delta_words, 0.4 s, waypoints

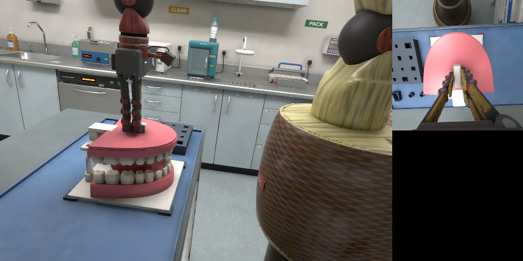R -132 232 577, 0 100 0, -11 0 -99, 17. Base. Camera 404, 4 38 92, 100 -10 0

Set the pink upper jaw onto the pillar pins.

R left 1 down 3 away 1 tipaway 0 close 17 B501500500
